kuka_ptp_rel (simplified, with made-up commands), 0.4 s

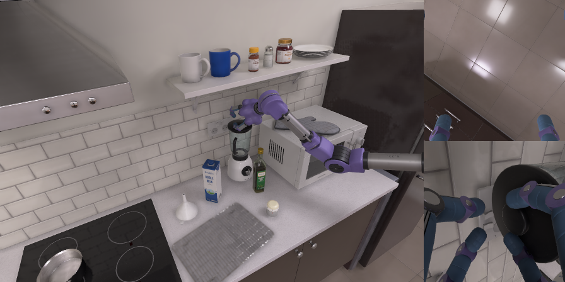R joints 58 37 74 26 -110 -68, 713 -752 1285, 40 -70 -58, 41 71 -57, 46, tips 0 -29 176, 38 -5 177, -5 37 178, -28 0 175. L joints 23 109 130 -107 94 -72, 468 408 1262, 43 5 -90, 13 -99 1, 195, tips 0 110 179, 110 0 179, 0 -110 179, -110 0 179. Camera 849 305 1816, 1 -85 -53, -100 3 -7

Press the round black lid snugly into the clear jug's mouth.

R: PTP_REL {A1 -1.16, A2 0.24, A3 0.27, A4 0.17, A5 0.60, A6 0.38}
R: GRIP(30.4)
L: PTP_REL {A1 -0.18, A2 0.40, A3 -0.02, A4 0.41, A5 -0.49, A6 0.16}
